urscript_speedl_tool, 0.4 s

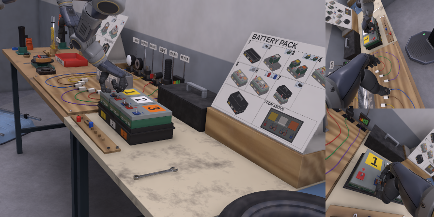R -159 424 1374, 0 100 -1, 95 0 32, 8, tips 18 31 106, 18 64 108, 6 44 74, -10 41 65, -22 40 58. L -394 283 1646, -19 97 18, -69 -26 67, 85, tips 15 3 124, 21 -97 125, 4 -97 125, -12 -98 122, -27 -94 107. Base. Camera 534, 2 32 95, 100 -6 0

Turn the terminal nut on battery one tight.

speedl(in_tool([0.003, 0.004, 0.000, 0.00, -0.01, -1.94]), a=5) # right
rq_move(234) # right
set_thumb([-0.002, 0.000, 0.000]) # right
set_index([0.000, 0.000, 0.000]) # right
set_middle([0.000, 0.000, 0.000]) # right
set_ring([0.000, 0.000, 0.000]) # right
set_little([0.002, 0.000, 0.004]) # right
speedl(in_tool([0.000, -0.001, -0.001, 0.00, 0.00, 0.00]), a=5) # left
rq_move(29) # left
set_thumb([0.000, 0.000, 0.000]) # left
set_index([0.000, 0.000, 0.000]) # left
set_middle([0.000, 0.000, 0.000]) # left
set_ring([0.000, 0.000, 0.000]) # left
set_little([0.000, 0.000, 0.000]) # left
set_base([0.000, 0.000, 0.000])
